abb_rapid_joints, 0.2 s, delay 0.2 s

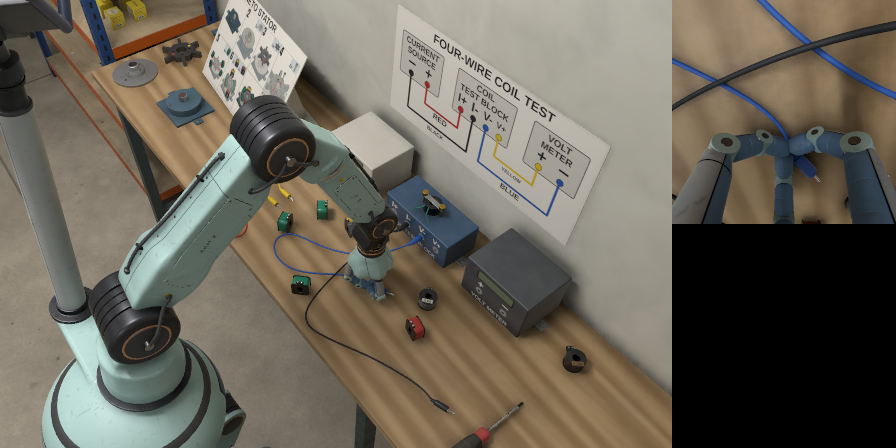R joints 6 34 110 2 27 35, 442 -45 -1, 0 1 -100, 73 -68 0, 0, tips 0 -2 131, 9 8 132, -9 5 130. Torso joints 265. Base. Camera -86 -629 1173, 38 51 -77, 80 -60 0
MoveAbsJ [5.6,34.0,110.4,2.5,27.1,35.0], vmax, fine, tool0;
g_MoveTo 0.0;
Set_thumb [0.0,-1.7,131.4];
Set_index [8.9,8.3,131.7];
Set_middle [-8.8,5.0,130.2];
Set_torso [264.9];
Set_base [0.0,0.0,0.0];

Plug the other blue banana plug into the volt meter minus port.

MoveAbsJ [5.6,33.3,110.5,2.4,27.8,35.1], vmax, fine, tool0;
g_MoveTo 11.9;
Set_thumb [0.0,14.7,115.9];
Set_index [-13.8,-8.1,109.2];
Set_middle [11.7,-7.3,110.3];
